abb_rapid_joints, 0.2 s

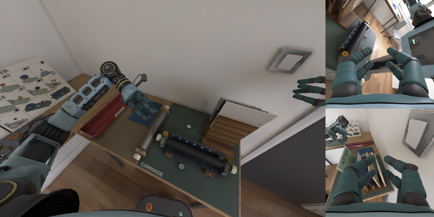R joints 29 85 -16 80 151 -75 20, 505 -402 351, 47 83 -31, 86 -50 -4, 17, tips 19 -16 131, 19 17 131, -19 17 131, -19 -17 131. L joints 49 44 -38 97 -52 97 -107, 394 104 261, -47 -77 -42, -70 4 71, 30, tips 19 23 131, 19 -23 131, -19 -23 131, -19 23 131. Torso joints 686. Base. Camera 132 11 585, 67 11 -74, 16 -99 0
T_ROB_R: MoveAbsJ [28.6,85.1,-15.6,79.8,150.9,-74.7,20.4], vmax, fine, tool0;
T_ROB_R: g_MoveTo 17.2;
T_ROB_R: Set_thumb [18.6,-16.2,131.0];
T_ROB_R: Set_index [18.6,17.2,131.0];
T_ROB_R: Set_middle [-18.6,17.2,131.0];
T_ROB_R: Set_ring [-18.6,-17.1,131.0];
T_ROB_L: MoveAbsJ [49.0,44.0,-37.6,96.5,-51.9,97.1,-107.4], vmax, fine, tool0;
T_ROB_L: g_MoveTo 29.8;
T_ROB_L: Set_thumb [18.6,23.0,131.2];
T_ROB_L: Set_index [18.6,-23.0,131.3];
T_ROB_L: Set_middle [-18.6,-23.0,131.3];
T_ROB_L: Set_ring [-18.6,23.0,131.2];
Set_torso [685.8];
Set_base [0.0,0.0,0.0];

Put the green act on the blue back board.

T_ROB_R: MoveAbsJ [19.7,85.6,-17.3,76.3,157.1,-77.8,9.0], vmax, fine, tool0;
T_ROB_R: g_MoveTo 17.6;
T_ROB_R: Set_thumb [18.6,-16.5,131.2];
T_ROB_R: Set_index [18.6,17.5,131.3];
T_ROB_R: Set_middle [-18.6,17.5,131.3];
T_ROB_R: Set_ring [-18.6,-17.5,131.3];
T_ROB_L: MoveAbsJ [49.0,44.0,-37.6,96.6,-52.1,96.9,-107.4], vmax, fine, tool0;
T_ROB_L: Set_thumb [18.6,23.6,130.4];
T_ROB_L: Set_index [18.6,-23.7,130.6];
T_ROB_L: Set_middle [-18.6,-23.7,130.6];
T_ROB_L: Set_ring [-18.6,23.7,130.6];
Set_base [0.0,0.2,0.0];
